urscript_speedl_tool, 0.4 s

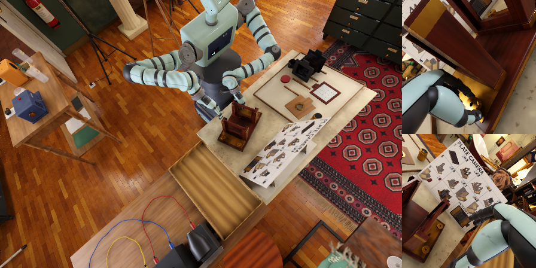R -94 745 455, 0 100 0, 77 0 -64, 81, tips 13 -10 103, 18 89 104, 3 90 105. L 49 997 622, 0 100 1, -63 0 78, 9, tips 10 -25 105, 15 -57 105, 6 -37 59. Base. Camera 1037, -18 89 41, 98 20 0

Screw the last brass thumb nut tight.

speedl(in_tool([0.000, 0.000, 0.000, 0.00, 0.00, 0.00]), a=5) # right
rq_move(0) # right
set_thumb([0.000, 0.000, 0.000]) # right
set_index([0.000, 0.000, 0.000]) # right
set_middle([0.000, 0.000, 0.000]) # right
speedl(in_tool([0.000, 0.000, 0.000, 0.00, 0.00, 0.00]), a=5) # left
rq_move(210) # left
set_thumb([-0.004, 0.035, 0.006]) # left
set_index([0.007, -0.035, 0.006]) # left
set_middle([0.000, 0.000, 0.000]) # left
set_base([0.000, 0.000, 0.000])
